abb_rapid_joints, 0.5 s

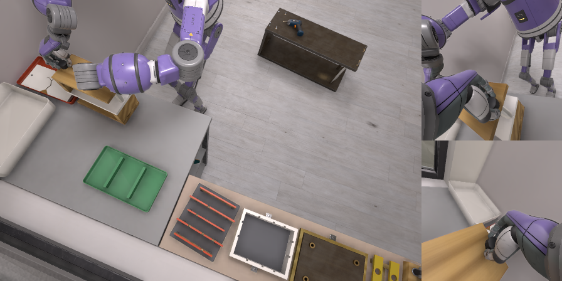R joints 118 22 -92 98 57 -104 112, 557 -70 986, 0 0 -100, 76 -65 0, 27, tips 15 27 124, 21 68 125, 4 69 125, -13 64 122. L joints 112 44 -83 84 123 -86 -79, 487 144 986, 0 0 -100, 47 88 -1, 27, tips 16 -26 124, 21 -68 125, 4 -68 125, -13 -63 122. Torso joints 422. Base. Camera 621 741 1721, -28 -22 -94, -67 74 3
T_ROB_R: MoveAbsJ [118.1,22.5,-92.3,98.0,57.0,-103.6,112.3], vmax, fine, tool0;
T_ROB_R: g_MoveTo 26.8;
T_ROB_R: Set_thumb [14.6,27.0,123.6];
T_ROB_R: Set_index [21.1,68.0,124.8];
T_ROB_R: Set_middle [3.7,69.5,125.3];
T_ROB_R: Set_ring [-12.8,63.9,121.6];
T_ROB_L: MoveAbsJ [111.9,44.4,-83.0,84.2,122.7,-85.7,-78.9], vmax, fine, tool0;
T_ROB_L: g_MoveTo 27.3;
T_ROB_L: Set_thumb [16.1,-25.6,124.1];
T_ROB_L: Set_index [21.5,-67.6,125.1];
T_ROB_L: Set_middle [3.6,-68.3,125.4];
T_ROB_L: Set_ring [-12.7,-63.3,121.5];
Set_torso [421.7];
Set_base [0.0,0.0,0.0];

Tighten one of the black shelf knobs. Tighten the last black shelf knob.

T_ROB_R: MoveAbsJ [119.9,40.0,-93.6,108.9,59.7,-66.9,60.3], vmax, fine, tool0;
T_ROB_R: g_MoveTo 46.8;
T_ROB_R: Set_thumb [14.7,15.9,124.5];
T_ROB_R: Set_index [21.1,77.1,125.7];
T_ROB_R: Set_middle [3.7,76.8,125.3];
T_ROB_R: Set_ring [-12.8,76.3,121.6];
T_ROB_L: MoveAbsJ [116.5,60.1,-89.5,111.4,97.6,-53.9,-12.9], vmax, fine, tool0;
T_ROB_L: g_MoveTo 45.3;
T_ROB_L: Set_thumb [14.8,-17.2,124.0];
T_ROB_L: Set_index [21.0,-78.1,125.0];
T_ROB_L: Set_middle [3.7,-79.3,125.0];
T_ROB_L: Set_ring [-12.7,-76.3,121.6];
Set_torso [418.7];
